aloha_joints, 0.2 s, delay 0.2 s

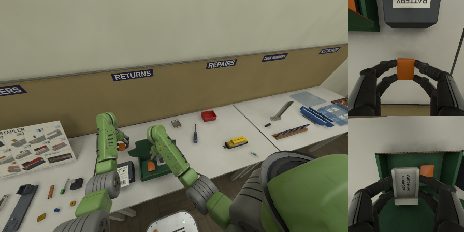R joints -24 -14 58 66 124 142 58, 453 -36 109, 0 0 -100, 0 100 0, 50, tips 19 -33 146, 18 33 146, -18 33 146, -18 -33 146. L joints 0 27 18 64 126 139 36, 603 201 113, 0 0 -100, 0 100 0, 31, tips 18 23 145, 18 -24 145, -18 -25 146, -18 23 145. Torso joints 761. Base. Camera 112 -22 810, 68 -20 -71, -28 -96 0
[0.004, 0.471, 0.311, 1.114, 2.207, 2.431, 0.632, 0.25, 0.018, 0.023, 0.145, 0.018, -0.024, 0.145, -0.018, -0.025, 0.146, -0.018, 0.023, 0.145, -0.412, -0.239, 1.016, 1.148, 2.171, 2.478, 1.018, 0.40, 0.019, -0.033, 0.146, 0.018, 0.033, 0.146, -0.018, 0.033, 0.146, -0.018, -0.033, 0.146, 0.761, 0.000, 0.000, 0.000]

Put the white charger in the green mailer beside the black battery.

[0.004, 0.471, 0.311, 1.114, 2.207, 2.432, 0.632, 0.13, 0.018, 0.002, 0.137, 0.018, 0.007, 0.132, -0.018, 0.007, 0.133, -0.018, -0.010, 0.129, -0.413, -0.214, 0.905, 1.177, 2.249, 2.372, 1.088, 0.28, 0.019, -0.020, 0.143, 0.018, 0.014, 0.141, -0.018, 0.013, 0.141, -0.018, -0.014, 0.141, 0.761, 0.000, 0.000, 0.000]
